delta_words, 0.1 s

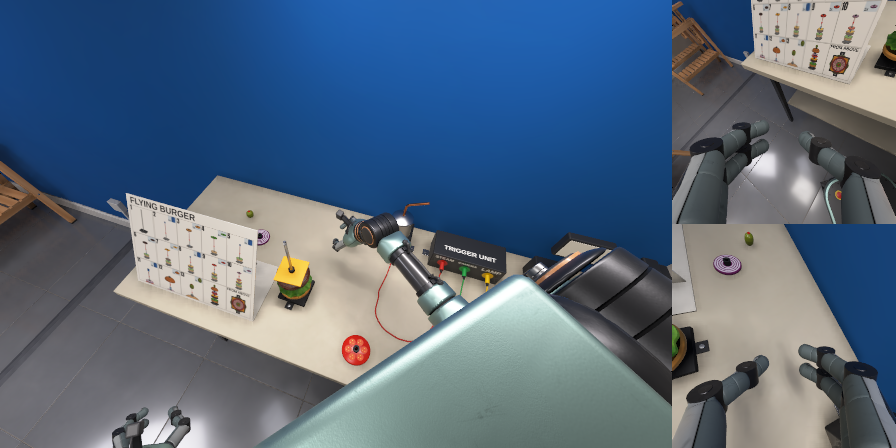R 17 717 516, -37 78 50, 59 -22 78, 32, tips 0 -25 146, 12 24 147, -12 24 147. L -343 653 38, -36 69 63, 93 27 24, 32, tips 0 25 146, 12 -24 147, -12 -24 147. Base. Head -30 52. Camera 1700, 0 79 62, 100 0 0

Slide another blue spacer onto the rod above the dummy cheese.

R right 27 down 21 away 36 tipnear 1 cw 17 tipright 1 open 1t500499500i500500500m500500500 L right 0 open 1t500500500i500500500m500500500 B500500500
